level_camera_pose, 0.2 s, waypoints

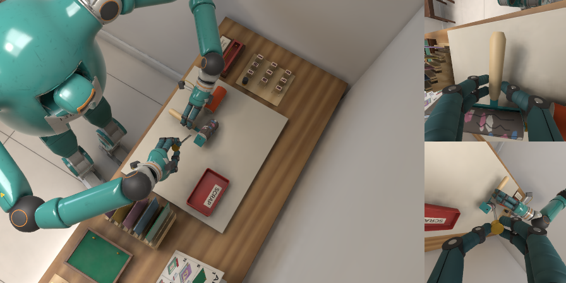R -22 1179 377, 38 68 63, -22 -60 77, 10, tips 0 -13 144, 12 15 146, -12 13 146. L 21 1342 528, -29 81 -51, 42 59 69, 15, tips 0 16 145, 12 -16 146, -12 -16 146. Base. Camera 1412, 7 94 32, 100 -7 0
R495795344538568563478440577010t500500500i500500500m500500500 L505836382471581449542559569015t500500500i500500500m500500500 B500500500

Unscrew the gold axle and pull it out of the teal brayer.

R489793345538568563493434575000t500525486i500477489m500481492 L504837381478589460546546576000t500472486i500522490m500523490
